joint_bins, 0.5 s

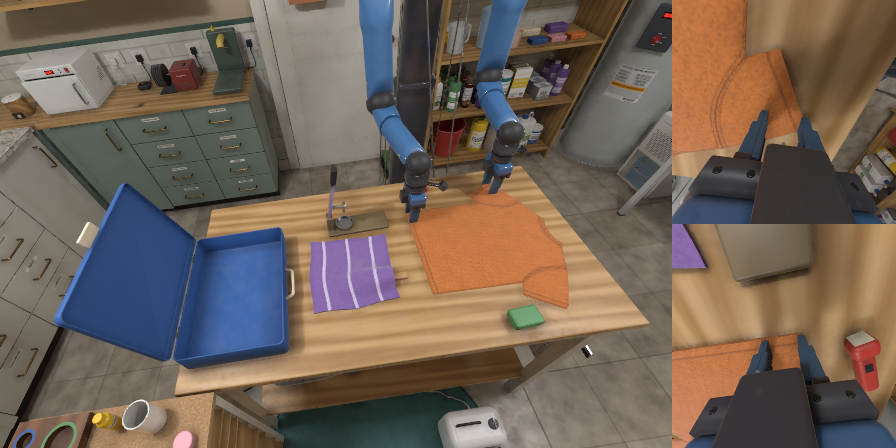R joints -8 4 86 0 -90 98, 454 -163 15, 0 0 -100, -100 0 0, 38. L joints -11 -8 99 0 -91 -79, 378 157 17, 0 0 -100, -100 0 0, 44. Torso joints 831. Base. Camera 1157 -458 837, -66 2 -75, 13 99 -8

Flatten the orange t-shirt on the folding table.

128 128 127 128 129 128 104 128 128 126 128 130 128 119 128 128 128 128
